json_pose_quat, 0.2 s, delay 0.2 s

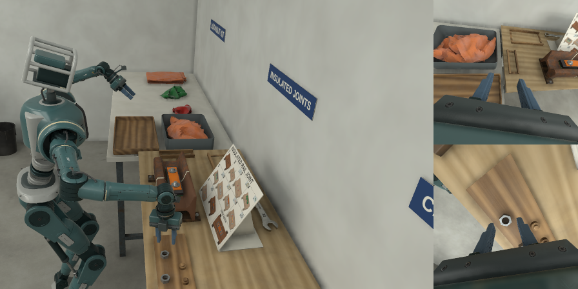R 358 -613 78, 5 -1 -100, 84 -55 4, 46. L 440 309 320, 67 -32 -66, -43 -90 1, 50. Base. Camera 17 -1610 1018, 41 80 -45, 91 -41 9
{"right": {"position": [0.358, -0.613, 0.078], "rotation": [0.015, 0.879, 0.476, 0.020], "gripper": 0.046}, "left": {"position": [0.440, 0.309, 0.320], "rotation": [0.092, 0.890, -0.199, 0.399], "gripper": 0.050}, "base": [0.000, 0.000, 0.000]}

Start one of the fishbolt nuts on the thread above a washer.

{"right": {"position": [0.350, -0.622, 0.063], "rotation": [0.004, 0.873, 0.488, 0.005]}}
